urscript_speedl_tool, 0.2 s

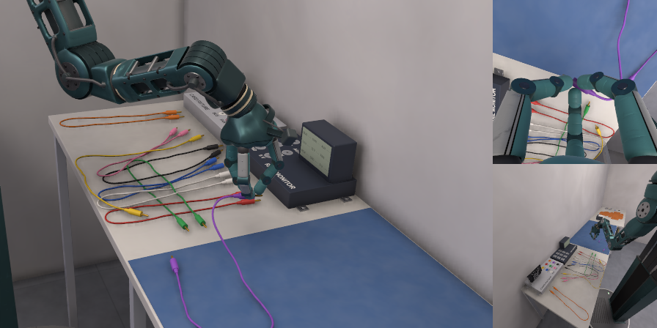R 43 545 982, 11 99 -6, -96 9 -28, 8, tips 0 -12 149, 11 6 149, -10 6 149. Base. Camera 677, 3 45 89, 100 -6 0

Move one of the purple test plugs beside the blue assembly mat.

speedl(in_tool([-0.210, -0.055, 0.158, -0.24, -0.25, -0.07]), a=5)
rq_move(247)
set_thumb([0.000, 0.000, 0.000])
set_index([0.000, 0.000, 0.000])
set_middle([0.000, 0.000, 0.000])
set_base([0.000, 0.000, 0.00])
